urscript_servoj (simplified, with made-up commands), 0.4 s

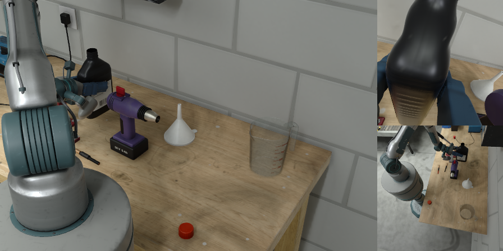R joints -19 53 118 -121 65 -9, 647 13 1041, 76 -56 -33, -59 -81 0, 62. Torso joints 348. Camera -729 -310 1846, 82 3 -57, 4 -100 1
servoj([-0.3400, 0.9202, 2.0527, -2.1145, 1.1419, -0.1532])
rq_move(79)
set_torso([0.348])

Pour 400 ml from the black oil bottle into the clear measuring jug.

servoj([-0.2978, 0.7459, 2.0621, -1.9560, 1.0866, -0.3233])
rq_move(122)
